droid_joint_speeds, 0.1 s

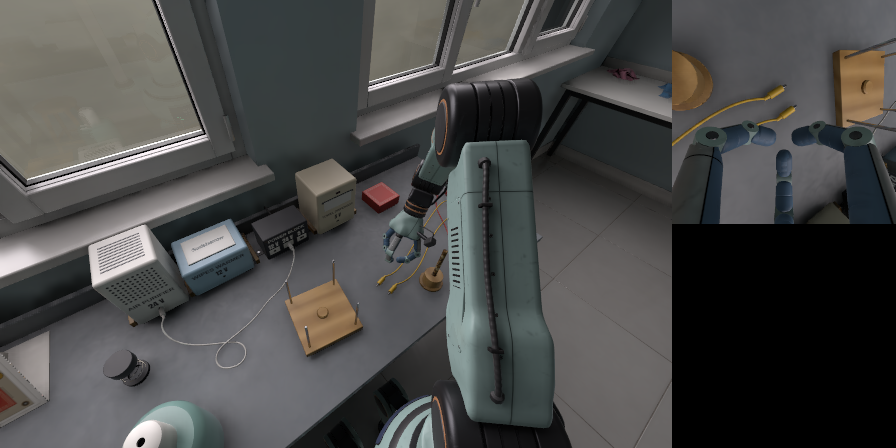R joints 41 38 99 24 64 -104, 326 -228 70, -14 47 -87, 71 67 24, 20, tips 0 -18 133, 16 9 133, -15 9 133. Torso joints 212. Base. Camera 41 165 720, 56 -39 -74, -57 -82 0

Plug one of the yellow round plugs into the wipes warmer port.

[-0.05, 0.17, 0.04, 0.07, -0.20, -0.07, 0.86, 0.000, 0.000, 0.000, 0.000, 0.000, 0.000, 0.000, 0.000, 0.000, 0.000, 0.000, 0.000, 0.00]
